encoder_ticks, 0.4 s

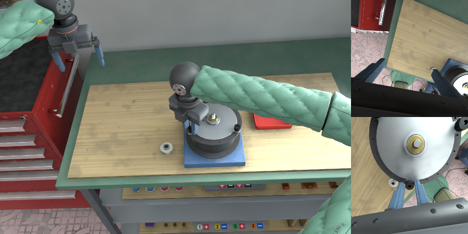R joints 132 54 -116 118 114 -88 104, 641 -257 158, 0 -1 -100, -72 -70 0, 24. L joints 126 24 -104 80 -58 97 -126, 810 43 322, 0 0 -100, 0 -100 0, 110. Torso joints 469. Camera 57 -214 930, 64 0 -77, -10 -99 -8
3550,2661,729,3392,3350,1051,3229,24,3487,2319,864,2961,1388,3153,619,110,469

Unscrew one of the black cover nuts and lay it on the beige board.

3600,2645,664,3391,3370,1083,3758,0,3487,2319,864,2961,1388,3153,619,110,469
